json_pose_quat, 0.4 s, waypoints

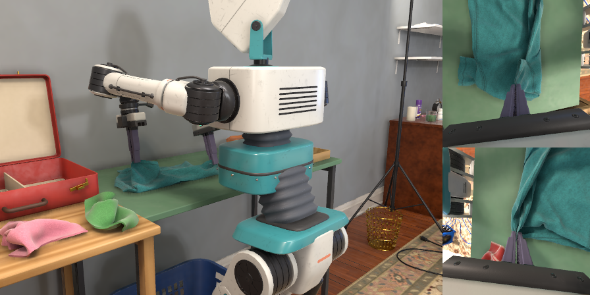R 436 -145 51, -31 0 -95, 95 0 -31, 5. L 529 151 92, -16 0 -99, -99 -3 16, 3. Base. Camera -683 855 421, 72 -67 -20, -68 -73 0
{"right": {"position": [0.436, -0.145, 0.051], "rotation": [0.112, -0.698, -0.699, 0.113], "gripper": 0.005}, "left": {"position": [0.529, 0.151, 0.092], "rotation": [0.054, 0.714, -0.695, -0.056], "gripper": 0.003}, "base": [0.000, 0.000, 0.000]}

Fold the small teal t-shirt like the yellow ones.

{"right": {"position": [0.440, -0.145, 0.043], "rotation": [0.125, -0.695, -0.697, 0.123], "gripper": 0.000}, "left": {"position": [0.546, 0.151, 0.063], "rotation": [0.055, 0.714, -0.695, -0.057], "gripper": 0.000}}
